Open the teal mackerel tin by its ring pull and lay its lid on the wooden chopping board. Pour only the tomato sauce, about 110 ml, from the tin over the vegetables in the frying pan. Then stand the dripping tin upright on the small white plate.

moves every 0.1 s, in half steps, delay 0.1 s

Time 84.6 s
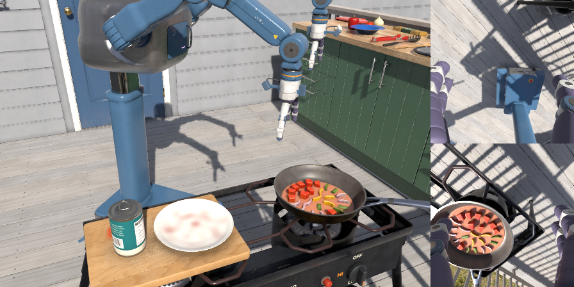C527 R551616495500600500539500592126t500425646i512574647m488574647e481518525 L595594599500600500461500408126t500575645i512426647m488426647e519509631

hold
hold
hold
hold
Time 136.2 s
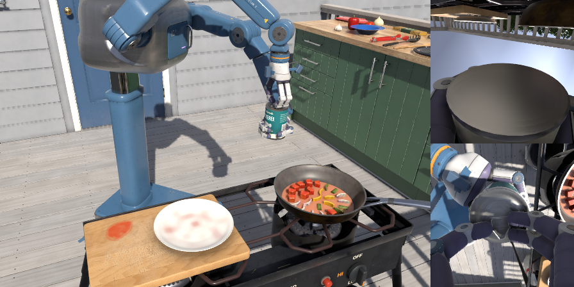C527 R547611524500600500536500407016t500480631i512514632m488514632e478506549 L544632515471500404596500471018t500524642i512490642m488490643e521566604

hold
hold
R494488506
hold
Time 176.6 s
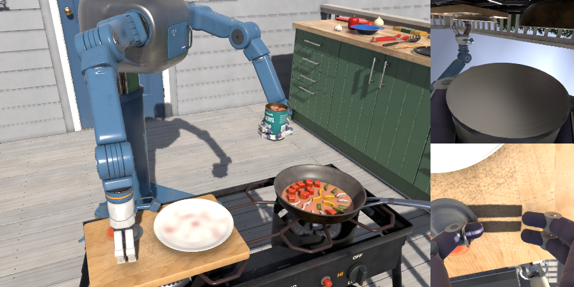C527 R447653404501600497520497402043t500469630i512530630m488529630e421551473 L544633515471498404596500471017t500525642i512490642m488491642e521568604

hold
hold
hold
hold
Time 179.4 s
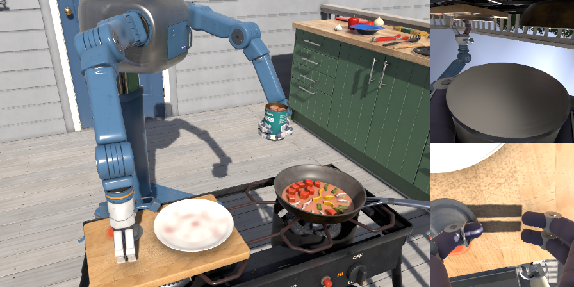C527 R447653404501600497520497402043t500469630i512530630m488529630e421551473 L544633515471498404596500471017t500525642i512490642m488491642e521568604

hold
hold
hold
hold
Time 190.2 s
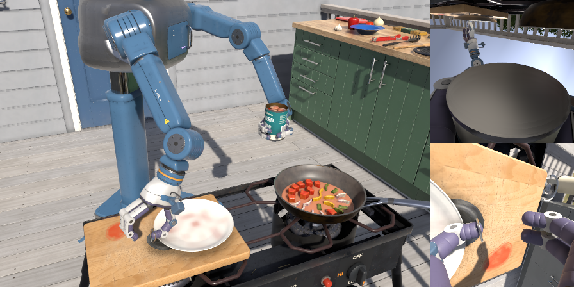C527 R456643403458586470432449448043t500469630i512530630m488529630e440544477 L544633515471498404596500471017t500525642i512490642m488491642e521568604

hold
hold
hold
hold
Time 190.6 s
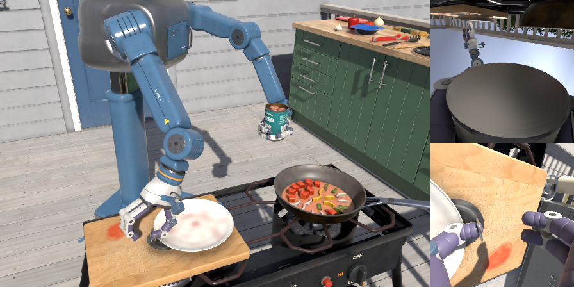C527 R456643403458586470432449448043t500469630i512530630m488529630e440544477 L544633515471498404596500471017t500525642i512490642m488491642e521568604

hold
hold
hold
Rt500501499
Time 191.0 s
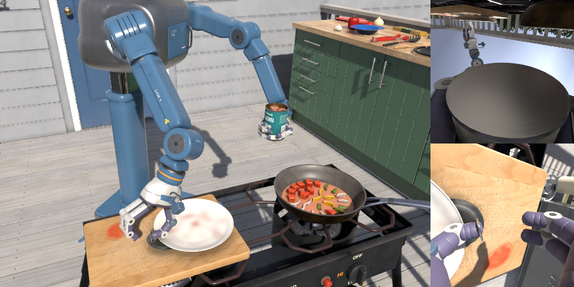C527 R456643403458586470432449448043t500469630i512530630m488529630e440544477 L544633515471498404596500471017t500525642i512490642m488491642e521568604

hold
hold
R484492505
R482492501
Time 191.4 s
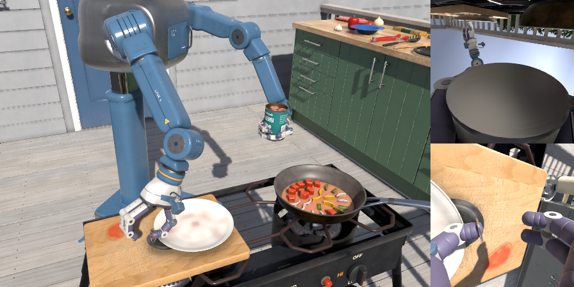C527 R456643403458586470432449448043t500469630i512530630m488529630e440544477 L544633515471498404596500471017t500525642i512490642m488491642e521568604

R477492497
R474492495
R470494493
R466496490
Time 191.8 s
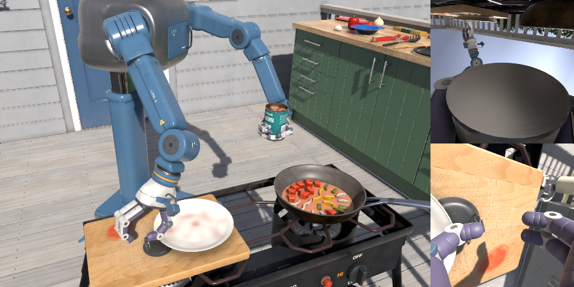C527 R453643401459586470431449448043t500470629i512530630m488529630e439545477 L544633515471498404596500471017t500525642i512490642m488491642e521568604

R463498489t500499500
R466500490
R468502489
R467504492
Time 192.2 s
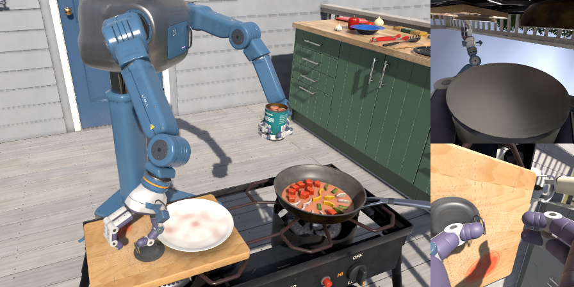C527 R448645397459586470431449448043t500469629i512530630m488529630e437547476 L544633515471498404596500471017t500525642i512490642m488491642e521568604

R472504496
R477502500
R483498503
R487496506
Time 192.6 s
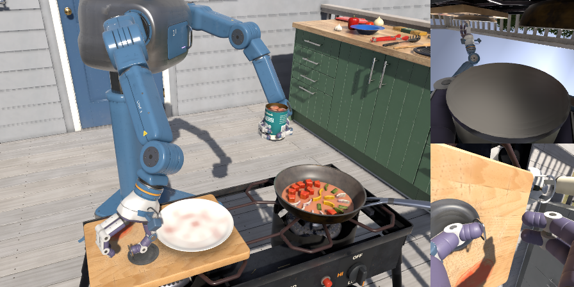C527 R445647395458586470431449448043t500469629i512530630m488529630e437551475 L544633515471498404596500471017t500525642i512490642m488491642e521568604

R493494511
R495492515
R498490515
R501490518
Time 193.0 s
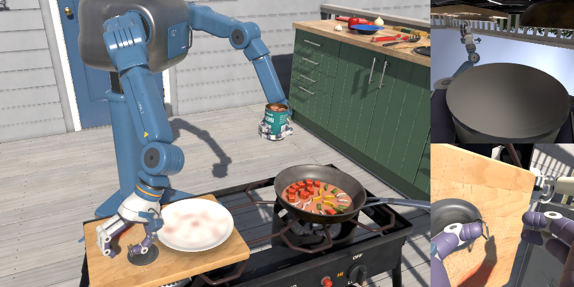C527 R445648395458586470431449448043t500469629i512530630m488529630e437551475 L544633515471498404596500471017t500525642i512490642m488491642e521568604

R501488518
R500486519
R498480515
R496472512
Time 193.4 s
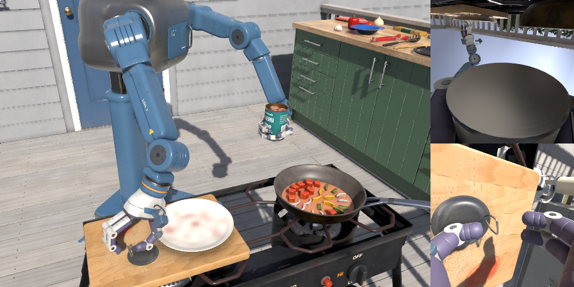C527 R448647397458586470432449448043t500469629i512530630m488529630e438549476 L544633515471498404596500471017t500525642i512490642m488491642e521568604

R493462511
R489454509
R486456508
R486462508
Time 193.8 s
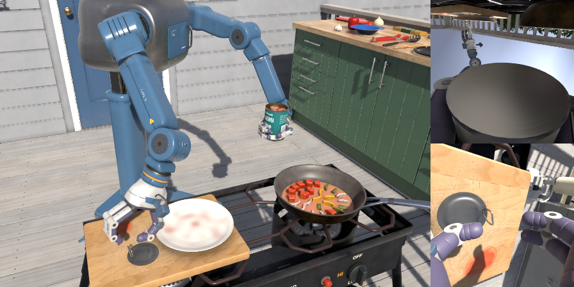C527 R449640398459586470431449448043t500469629i512530630m488529630e435545476 L544633515471498404596500471017t500525642i512490642m488491642e521568604

R488474507
hold
hold
hold
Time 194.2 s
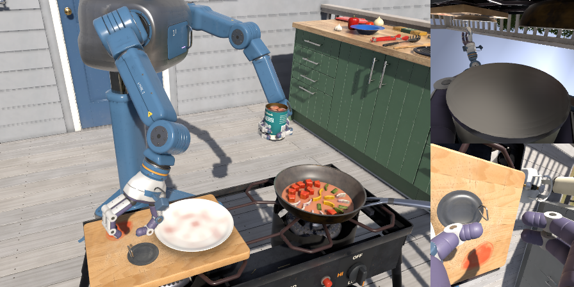C527 R449637398459586470431449448043t500469629i512530630m488529630e433542476 L544633515471498404596500471017t500525642i512490642m488491642e521568604

hold
hold
hold
hold
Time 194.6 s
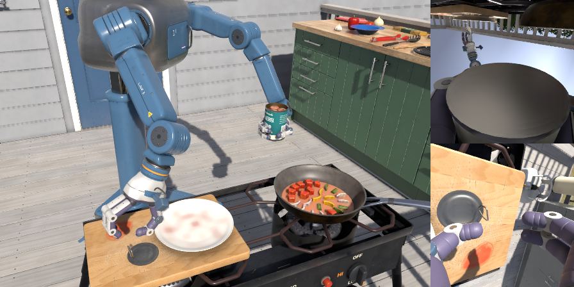C527 R449637398458586470432449448043t500469629i512530630m488529630e433542476 L544633515471498404596500471017t500525642i512490642m488491642e521568604

hold
hold
hold
hold
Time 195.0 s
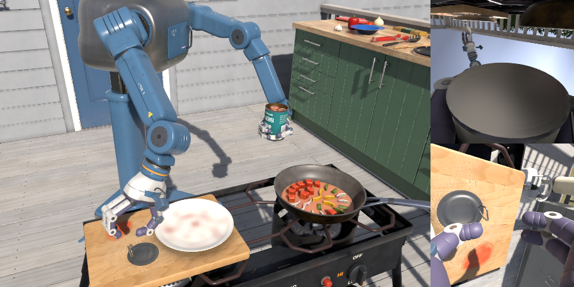C527 R449637398458586470432449448043t500469629i512530630m488529630e433542476 L544633515471498404596500471017t500525642i512490642m488491642e521568604

hold
hold
hold
hold
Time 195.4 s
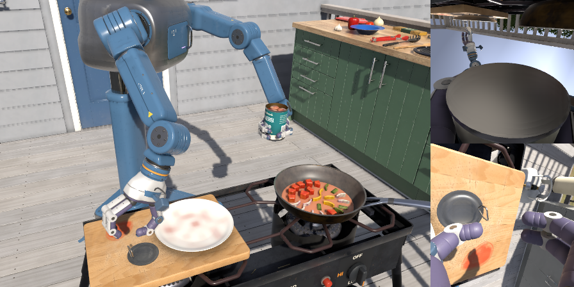C527 R449637398458586470432449448043t500469629i512530630m488529630e433542476 L544633515471498404596500471017t500525642i512490642m488491642e521568604

R499488510502496496500
R512484512506492491500
R525478515511488484500
R541472517514484477500t500497501i500503501m500503501
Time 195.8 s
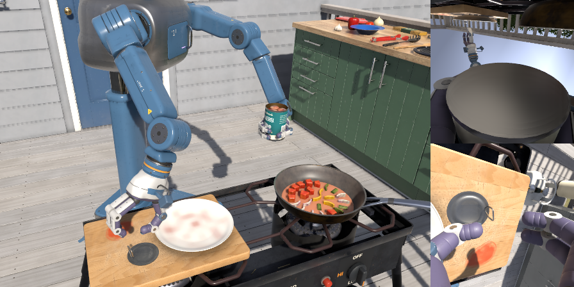C527 R453636399464589471432454443043t500469629i512530630m488529630e433541476 L544633515471498404596500471017t500525642i512490642m488491642e521568604

R547470520515482475500
R550468521512480474500t500497502i500505505m500506505
R550468521512478474500t500496504
R549468524514478473500t500497505i500505507m500506507
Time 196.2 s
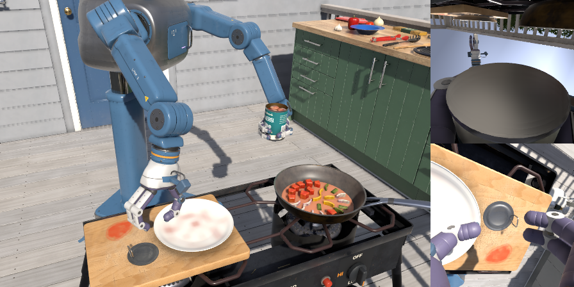C527 R466631401486596477434473429050t500466631i512534633m488534633e430537476 L544633515471498404596500471017t500525642i512490642m488491642e521568604

R550470528513476471500t500495507
R546476530511476472500t500497505i500504506m500504506
R542480535511478475500t500495506i500504505m500503505
R543484540512478474500t500498503i500504505m500503505
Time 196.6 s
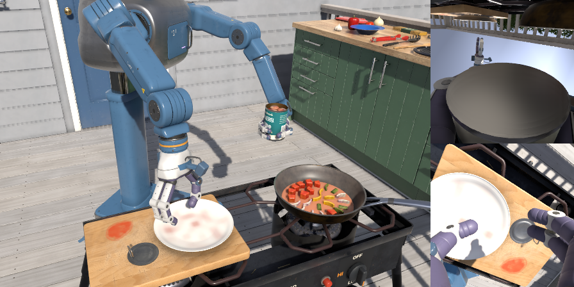C527 R480626406509599486445493416061t500461638i512539640m488540640e428534477 L544633515471498404596500471017t500525642i512490642m488491642e521568604

R541488541513478471500t500494507i500504506m500504506
R540492543513478471500t500496504i500503504
R538498547511478472500t500494504i500504503m500504503
R535502551511480472500i500503501m500503501
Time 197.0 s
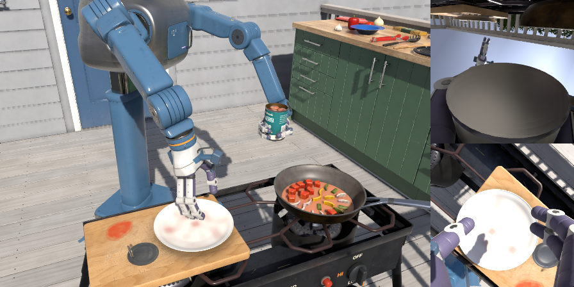C527 R493625414531595498462511408072t500455645i512544646m488545646e427534477 L544633515471498404596500471017t500525642i512490642m488491642e521568604

R531504556510480470500t500495501i500505500m500505500
R531504559510480470500t500494500i500506500m500507500
R528506562509480469500
R526508566509480469500t500495500i500505500m500505500
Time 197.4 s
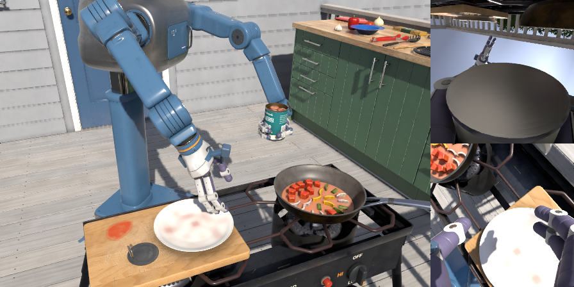C527 R503627426550586511481524405084t500449646i512550647m488550647e427535476 L544633515471498404596500471017t500525642i512490642m488491642e521568604

R523508573508482467500t500495500i500505500m500504500
R519506577506482468500m500504500
R517502586505482466500t500495500i500505500m500505500
R514500592504484467500t500496500i500504500m500504500
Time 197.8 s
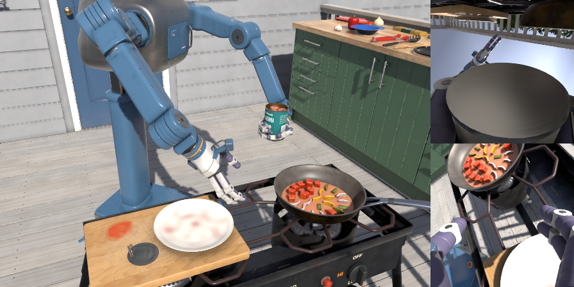C527 R512629442567570524502531405094t500444646i512555647m488555647e424537475 L544633515471498404596500471017t500525642i512490642m488491642e521568604

R511496599502484468500t500495500i500506500m500505500
R509490604503482470500t500496500m500504500
R507486604504482472500t500494500i500506500m500506500
R504484607502482473500
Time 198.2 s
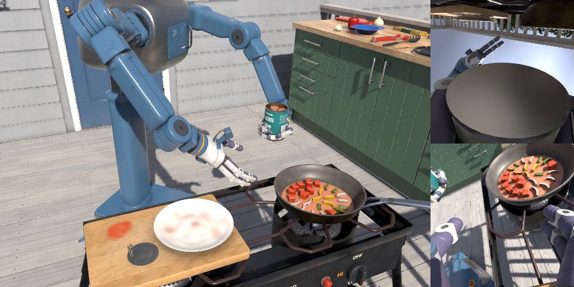C527 R517628463578552535522530407104t500439646i512561647m488560647e421538475 L544633515471498404596500471017t500525642i512490642m488491642e521568604

R503480606500482472500t500494500i500505500m500506500
R504476600500482472500i500504500
R508474598500480469500t500495500i500505500m500505500
R512474593501482467500t500496500i500505500m500504500
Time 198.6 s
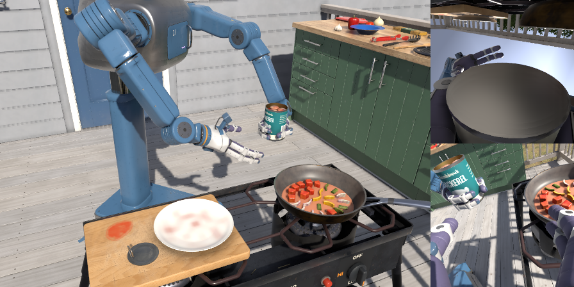C527 R521624487582535546540523411117t500432646i512566647m488567647e423537475 L544633515471498404596500471017t500525642i512490642m488491642e521568604

R518478587500484465500t500495500i500505500m500505500
R520482576498488466500t500496500i500504500m500504500
R522486571498492466500t500496500i500503500m500504500
R520490560498496466500t500498500
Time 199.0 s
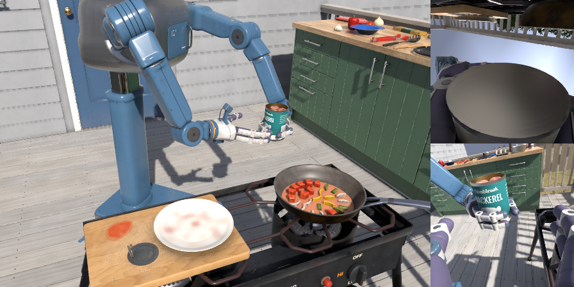C527 R527620506582514555554511417126t500426646i512573647m488572647e440536479 L544633515471498404596500471017t500525642i512490642m488491642e521568604

R514494543498498473500i500501500
R507496526498500480500
R500496512
hold
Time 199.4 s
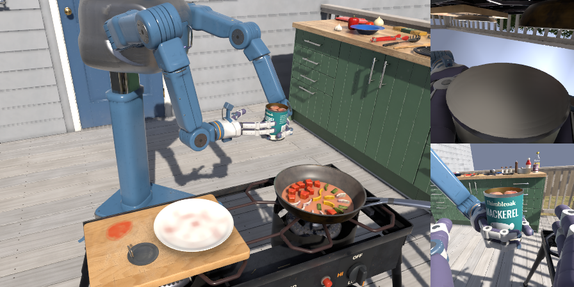C527 R531619515583500556556499417126t500425645i512574647m488574647e456540485 L544633515471498404596500471017t500525642i512490642m488491642e521568604

hold
R495498499500500500500
hold
hold
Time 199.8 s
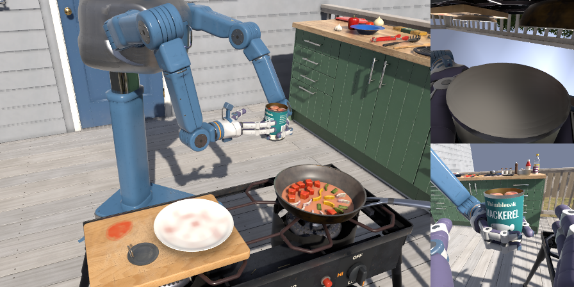C527 R531619515583500556556499417126t500425645i512574647m488574647e457540486 L544633515471498404596500471017t500525642i512490642m488491642e521568604

hold
hold
hold
hold
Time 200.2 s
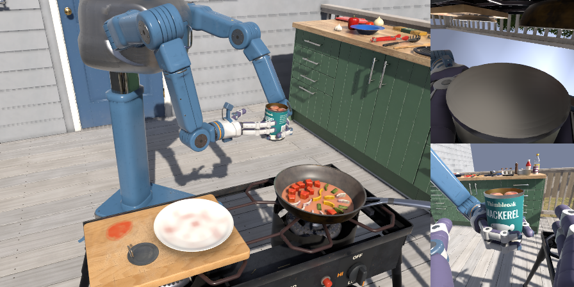C527 R531619515583500556556499417126t500425645i512574647m488574647e457540486 L544633515471498404596500471017t500525642i512490642m488491642e521568604

hold
hold
hold
hold
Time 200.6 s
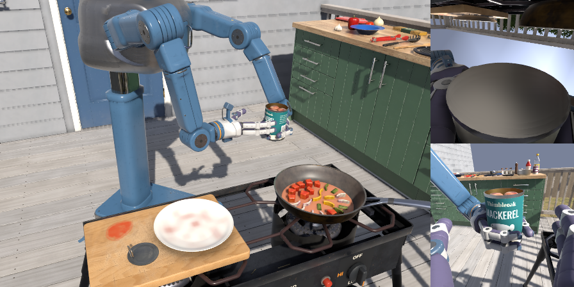C527 R531619515583500556556499417126t500425645i512574647m488574647e457540486 L544633515471498404596500471017t500525642i512490642m488491642e521568604

hold
hold
hold
hold
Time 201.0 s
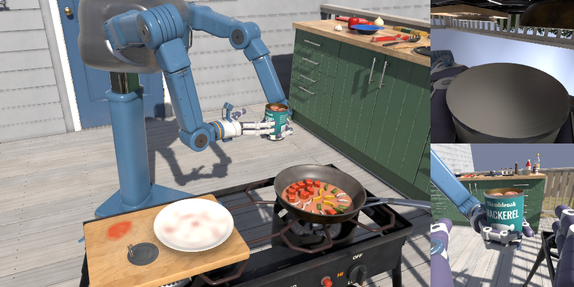C527 R531619515583500556556499417126t500425645i512574647m488574647e457540486 L544633515471498404596500471017t500525642i512490642m488491642e521568604

hold
hold
hold
hold
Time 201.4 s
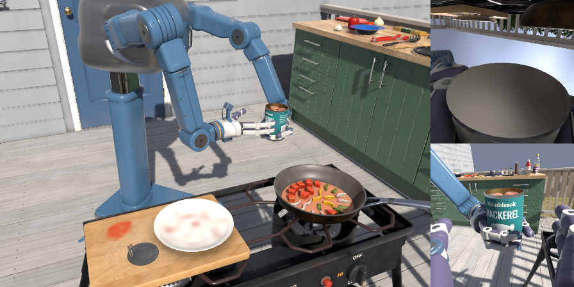C527 R531619515583500556556499417126t500425645i512574647m488574647e457540486 L544633515471498404596500471017t500525642i512490642m488491642e521568604

hold
hold
hold
hold
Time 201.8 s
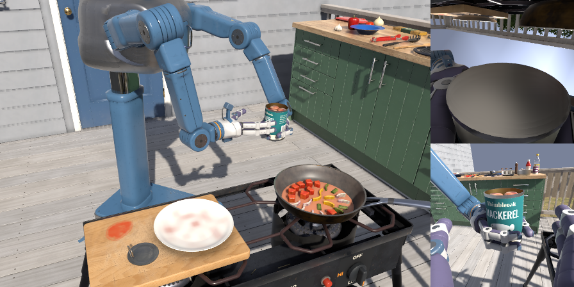C527 R531619515583500556556499417126t500425645i512574647m488574647e457540486 L544633515471498404596500471017t500525642i512490642m488491642e521568604

R511498510t500502500i500499500m500498500
R529498520t500508503i500494502m500494502
R544498530t500505502i500496501m500496501
R552498536t500514504i500488503m500489503
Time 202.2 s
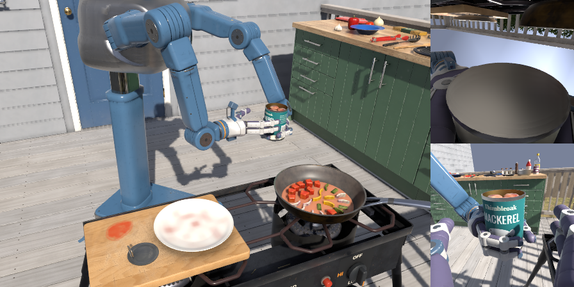C527 R536619517583500556556499417125t500429647i512572647m488571648e461540489 L544633515471498404596500471017t500525642i512490642m488491642e521568604

R554498540t500501498i500498499m500498499
R553498541i500499498
R546496533t500496497i500501498m500502498
R535496528t500501499i500498499m500499499
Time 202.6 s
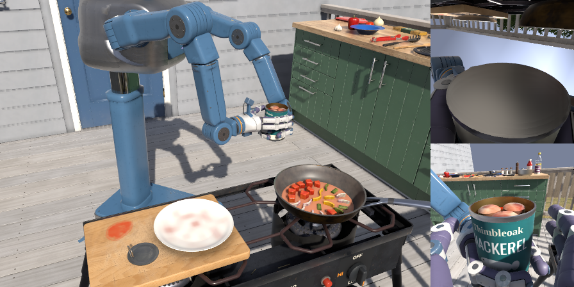C527 R548619526583500556556499417116t500433646i512566647m488567648e474540500 L544633515471498404596500471017t500525642i512490642m488491642e521568604

R526498519t500504499i500496499m500497499
R517500513t500505500i500496500
R512498512t500504500i500497500m500497500
R509498511t500501501i500497501
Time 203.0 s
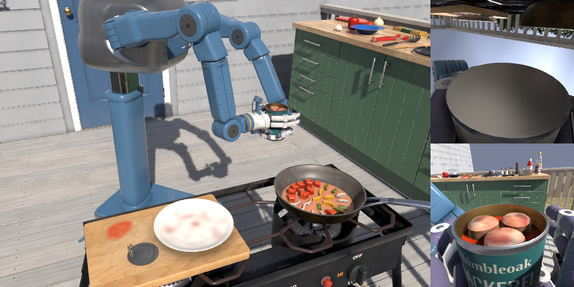C527 R554619529583500556556499417110t500436646i512563647m488564647e480541507 L544633515471498404596500471017t500525642i512490642m488491642e521568604

R504498507501500502500t500509502i500491502m500492502
R499498503t500501500i500499500m500497500
Rt500507501i500494501m500494501
Rt500499499i500499499m500499499
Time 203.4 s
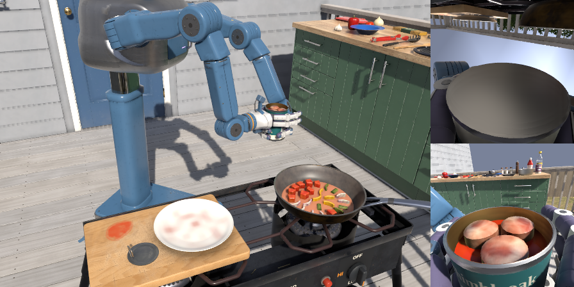C527 R556619531583500556556500417100t500441647i512558648m488559648e481541509 L544633515471498404596500471017t500525642i512490642m488491642e521568604

Rt500501499m500498499
Rt500500499i500499499
Rt500503499i500497499m500497499
Rt500504500m500496500
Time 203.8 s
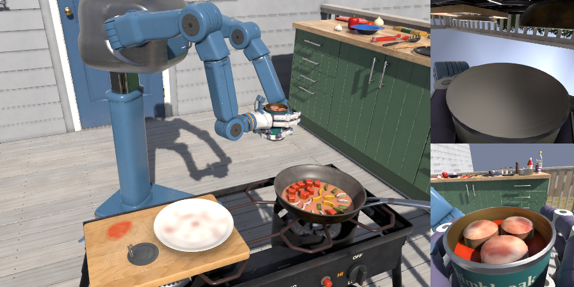C527 R556619530583500556556500417097t500442646i512556647m488557647e481541509 L544633515471498404596500471017t500525642i512490642m488491642e521568604

Ri500496500m500495500
Rt500503500i500495500m500495500
Ri500495500m500495500
Rt500503500i500495500m500495500
